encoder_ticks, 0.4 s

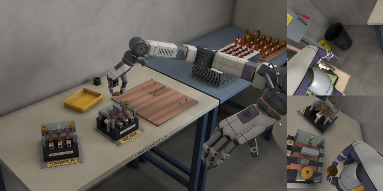R joints 91 50 -75 59 86 -67 -5, 712 -403 137, -1 0 -100, 97 24 -1, 10, tips 15 29 124, 16 64 125, 7 44 63, -10 43 56, -22 42 51. L joints 129 57 -84 88 91 -98 31, 527 336 390, 0 0 -100, -100 0 0, 96, tips 15 12 123, 21 -106 124, 4 -106 125, -13 -107 122, -28 -104 102. Torso joints 558. Base. Camera 836 895 904, -16 -84 -51, -99 17 3
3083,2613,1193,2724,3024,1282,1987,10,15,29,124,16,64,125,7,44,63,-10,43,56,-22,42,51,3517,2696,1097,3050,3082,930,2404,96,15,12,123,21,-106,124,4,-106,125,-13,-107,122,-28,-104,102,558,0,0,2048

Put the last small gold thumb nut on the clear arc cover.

3110,2463,1173,2616,3036,1293,1959,0,16,40,121,16,54,123,7,45,63,-11,42,56,-22,42,51,3519,2693,1097,3047,3083,928,2403,96,15,12,123,21,-106,124,4,-106,125,-13,-107,122,-28,-104,102,556,0,0,2048
